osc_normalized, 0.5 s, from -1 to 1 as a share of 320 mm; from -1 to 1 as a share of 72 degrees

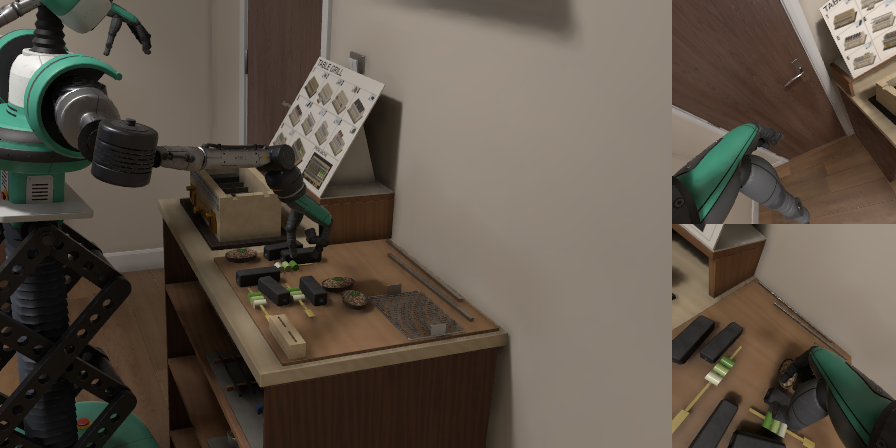R 413 -431 910, -14 4 -99, 97 -17 -14, 18, tips 15 24 124, 15 70 126, 7 44 74, -10 40 66, -21 39 60. L 364 497 1188, 0 0 -100, -100 0 0, 96, tips 15 12 123, 21 -106 124, 4 -106 125, -13 -107 122, -28 -104 102. Base. Camera -363 -1726 1525, 51 79 -34, 84 -53 5

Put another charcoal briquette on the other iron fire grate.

[-0.016, -0.137, -0.048, -0.002, 0.001, -0.002, 0.62, 0.000, 0.000, 0.000, 0.000, 0.000, 0.000, 0.000, 0.000, 0.000, 0.000, 0.000, 0.000, 0.000, 0.000, 0.000, 0.000, 0.000, 0.000, 0.000, 0.000, 0.000, -1.00, 0.000, 0.000, 0.000, 0.000, 0.000, 0.000, 0.000, 0.000, 0.000, 0.000, 0.000, 0.000, 0.000, 0.000, 0.000, 0.000, 0.000, 0.000]
